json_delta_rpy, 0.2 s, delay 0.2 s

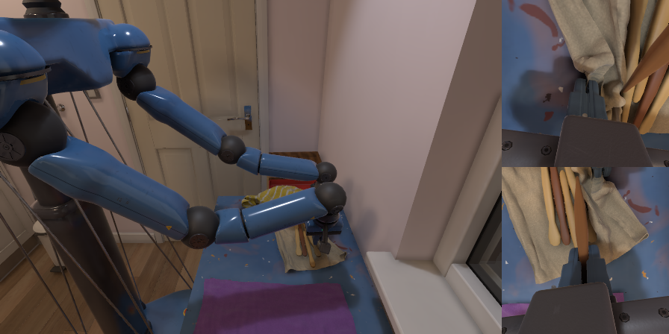R 638 -9 913, 0 34 -94, 100 5 2, 10. L 676 115 835, 1 -12 -99, -100 0 -1, 2. Base. Camera 494 -612 1504, -7 87 -48, 100 6 -5

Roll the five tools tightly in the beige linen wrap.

{"right": {"position": {"x": 0.1, "y": -7.7, "z": 3.5}, "grip": 0.07}, "left": {"grip": 0.03}}
